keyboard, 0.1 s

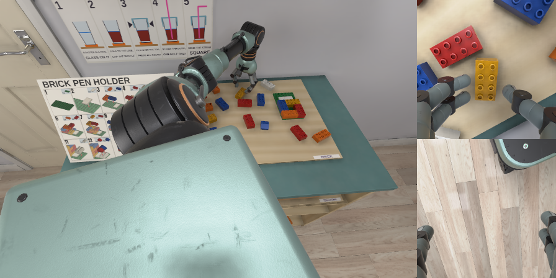R 296 844 -321, 0 100 0, 2 0 100, 126, tips 0 -75 146, 12 74 147, -12 74 147. L 154 591 694, 0 100 0, -83 0 56, 38, tips 0 28 145, 12 -27 146, -12 -27 147. Base. Head 71 55. Camera 1452, 0 82 57, 100 0 0

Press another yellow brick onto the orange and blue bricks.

L> f7 x2 thumb 0 -1 1 middle 0 2 0
